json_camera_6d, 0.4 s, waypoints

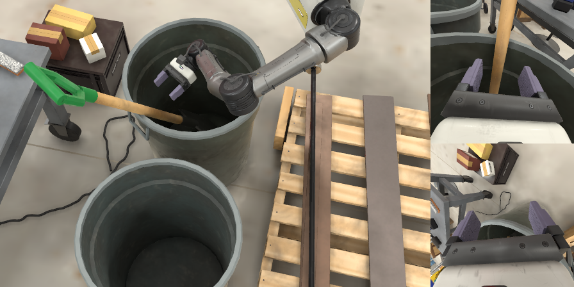R -129 -592 2109, -52 25 81, 81 -16 57, 94. L -170 -189 2004, -69 72 -9, -70 -62 36, 70. Base. Camera 2274, -3 -48 -88
{"right": {"position": [-0.129, -0.592, 2.109], "rotation": [-0.271, -0.955, 0.122, 0.807, -0.156, 0.570], "gripper": 0.094}, "left": {"position": [-0.170, -0.189, 2.004], "rotation": [-0.200, -0.310, -0.930, -0.700, -0.619, 0.357], "gripper": 0.070}, "base": [0.000, 0.000, 0.000]}

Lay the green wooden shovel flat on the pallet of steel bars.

{"right": {"position": [-0.129, -0.591, 2.109], "rotation": [-0.271, -0.955, 0.123, 0.807, -0.156, 0.569], "gripper": 0.094}, "left": {"position": [-0.176, -0.179, 2.009], "rotation": [-0.200, -0.310, -0.929, -0.699, -0.619, 0.357], "gripper": 0.058}, "base": [0.000, 0.000, 0.000]}
